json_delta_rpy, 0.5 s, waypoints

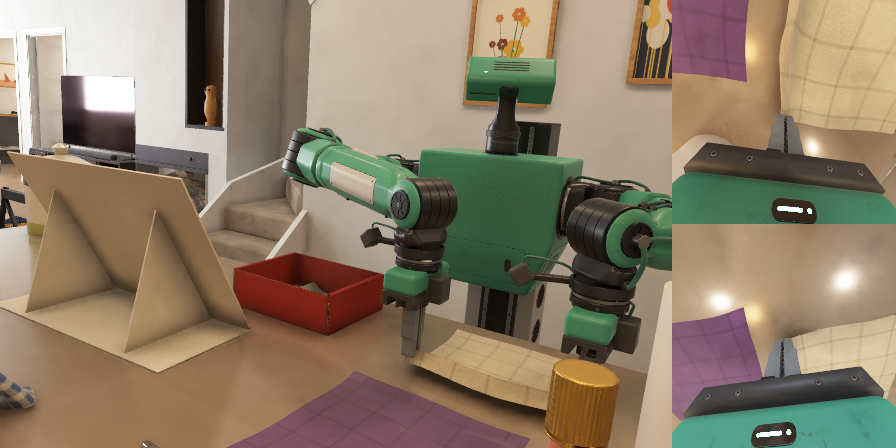R 641 99 959, 0 0 -100, -100 1 0, 3. L 638 332 959, 1 0 -100, -100 1 -1, 2. Base. Camera 1329 427 1286, -81 -55 -20, -57 82 6

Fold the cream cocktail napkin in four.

{"right": {"position": {"x": -5.8, "y": -10.4, "z": 31.9}, "rotation": {"roll": -0.1, "pitch": 0.1, "yaw": -0.1}, "grip": 0.00}, "left": {"position": {"x": -4.3, "y": -10.3, "z": 31.7}, "grip": 0.00}, "base": {"forward": 0.1, "left": 0.2, "turn_left": 0.0}}
